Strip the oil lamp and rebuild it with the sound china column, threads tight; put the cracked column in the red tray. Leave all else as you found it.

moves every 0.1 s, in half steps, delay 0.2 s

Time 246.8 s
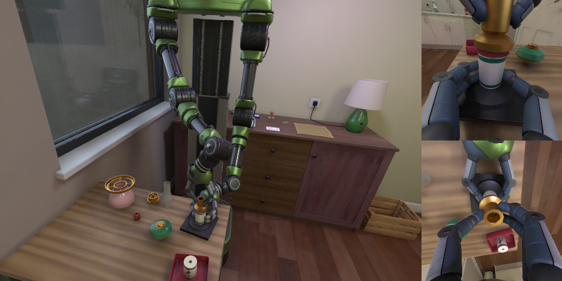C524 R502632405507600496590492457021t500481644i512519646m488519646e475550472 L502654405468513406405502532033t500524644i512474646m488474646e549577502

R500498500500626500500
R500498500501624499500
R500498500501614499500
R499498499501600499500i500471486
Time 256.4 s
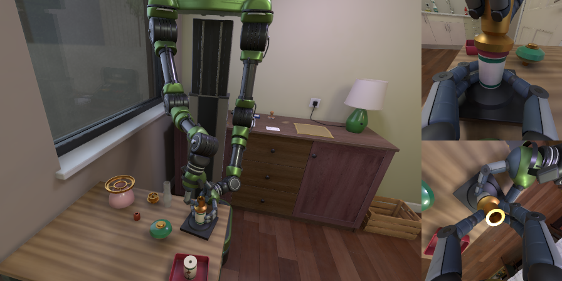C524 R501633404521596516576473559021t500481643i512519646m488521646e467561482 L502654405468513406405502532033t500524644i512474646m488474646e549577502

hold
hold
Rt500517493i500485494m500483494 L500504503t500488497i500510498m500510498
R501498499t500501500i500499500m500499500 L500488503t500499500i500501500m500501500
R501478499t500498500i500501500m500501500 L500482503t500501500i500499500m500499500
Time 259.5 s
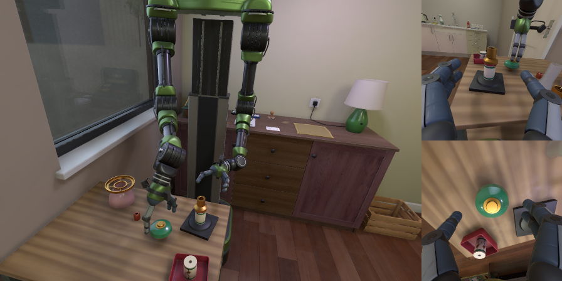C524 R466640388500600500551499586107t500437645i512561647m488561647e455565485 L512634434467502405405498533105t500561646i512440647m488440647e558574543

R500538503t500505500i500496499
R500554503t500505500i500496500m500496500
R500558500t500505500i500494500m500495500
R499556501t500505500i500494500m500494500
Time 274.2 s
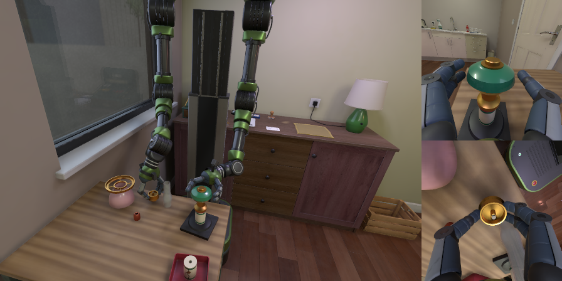C524 R446649436505600505569493572036t500474645i512528646m488528646e445557525 L502624405467500405405500533086t500552646i512449647m488449647e550557505

R515372492500490500500 Lt500497500i500502500m500502500
R532376483501482501500 Lt500483498i500511499m500513499
R548384474501474501500 Lt500467492i500523496m500526496
R566400463500466500500 Lt500459488i500531494m500534494
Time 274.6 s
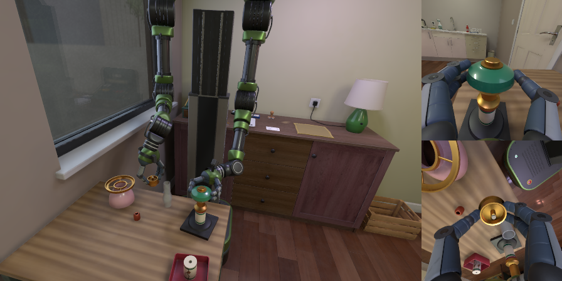C524 R448626435505600505566494575036t500474645i512528646m488528646e444557530 L502624406467500405405500533074t500546646i512456647m488454647e550557504

R576418458501460499500 Lm500534493
R583436454500456500500 Lt500458486i500534492m500538491
R586452453500454500500 Lm500539491
R586468453500454500500
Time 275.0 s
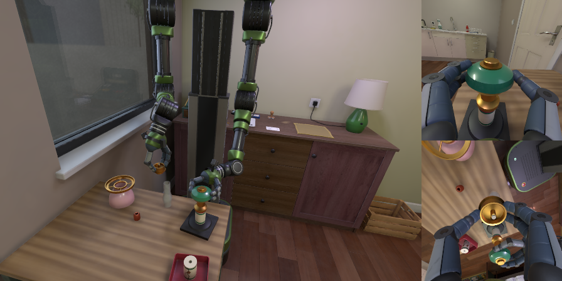C524 R460609428503600506548493587036t500474645i512528646m488528646e447557522 L502624405467500405405500533069t500542645i512458646m488455647e550557504

R586476453501454499500
R587482452499454499500
R587484452499454499500
R586486453499454499500
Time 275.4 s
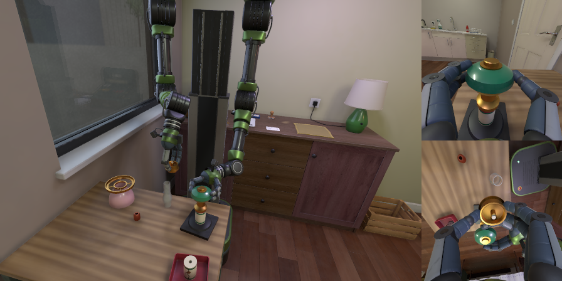C524 R476603419501600507521493598036t500474645i512528646m488528646e451555512 L502624405467500405405500533068t500542645i512458646m488455647e550557505

R584486452499454499500
R586494453499454499500
R580508456499456499500
R561532469500468500500
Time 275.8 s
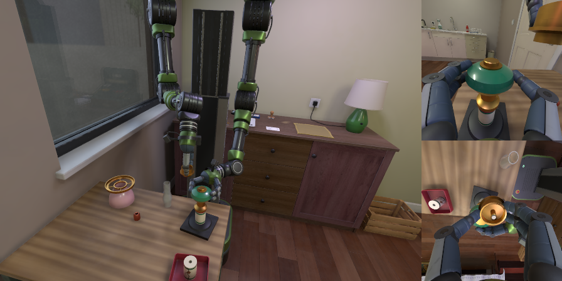C524 R491601410499600506492493599036t500474645i512528646m488528646e457551501 L502624405467500405405500533068t500542645i512458646m488455647e550557505

R536550481500480500500
R515542492
hold
R500504503
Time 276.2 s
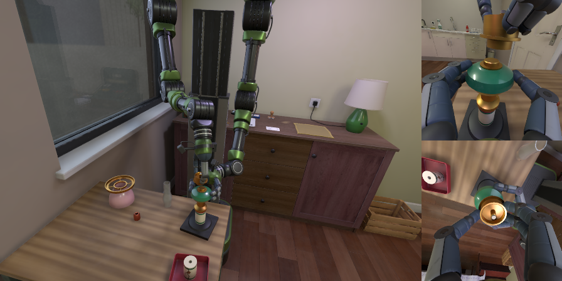C524 R501606404497600507474493596036t500474645i512528646m488528646e461548496 L502624405467500406406500533068t500542645i512459646m488455647e550557505

hold
hold
hold
hold
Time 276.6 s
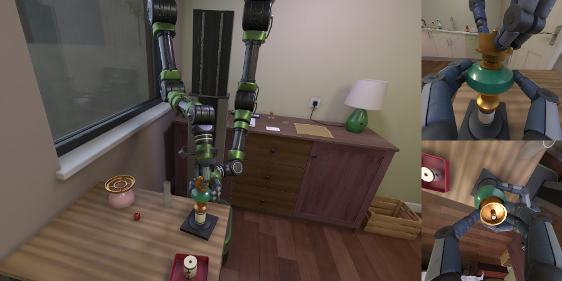C524 R502609404498600506472493596036t500474645i512528646m488528646e461548496 L502624405467500406406500533068t500542645i512459646m488455647e550557505

hold
hold
R501500501
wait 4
R501498501
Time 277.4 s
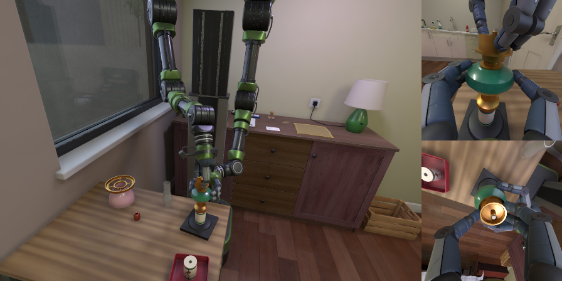C524 R502609404498600506472493596036t500474645i512528646m488528646e461548495 L502624405467500406406500533068t500542645i512459646m488455647e550557505

R504500501
R504504501
R501508501
R500510503
R499510501
hold
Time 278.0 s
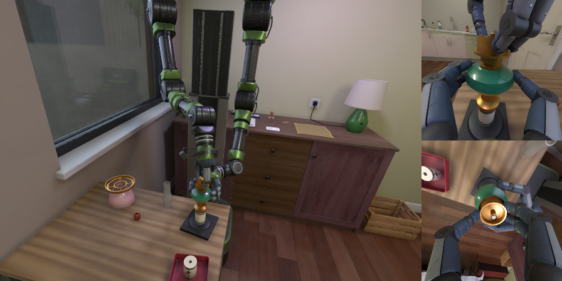C524 R502610404498600506472493596036t500474645i512528646m488528646e462548495 L502624405467500406406500533068t500542645i512459646m488455647e550557505

R500498503 L500498503
hold
hold
hold
